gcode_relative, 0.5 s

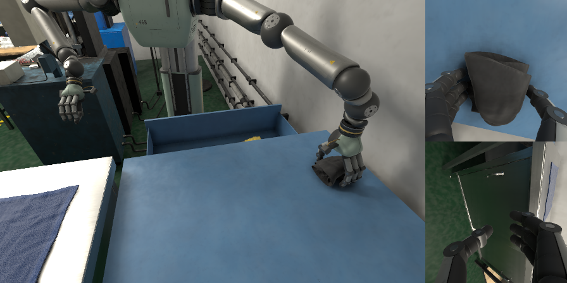R 423 -302 898, 72 26 -64, 61 21 77, 27, tips 0 -14 145, 23 31 147, 0 31 147, -23 31 147. L 517 702 862, 1 2 -100, -83 -56 -2, 94, tips 0 57 145, 23 -56 147, 0 -55 146, -23 -57 147. Base. Camera 1078 415 1378, -77 -15 -62, -18 98 -2

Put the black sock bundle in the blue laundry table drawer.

T1 G91 G1 X0.0 Y0.0 Z0.0 A0.0 B0.0 C0.0 S27.5
T2 G91 G1 X0.7 Y-0.1 Z-0.3 A0.0 B0.0 C0.0 S63.6
T2 M100 (thumb) 0.0 -7.7 0.1
T2 M100 (index) 0.0 17.8 -0.1
T2 M100 (middle) 0.0 17.3 -0.1
T2 M100 (ring) 0.0 16.6 -0.1
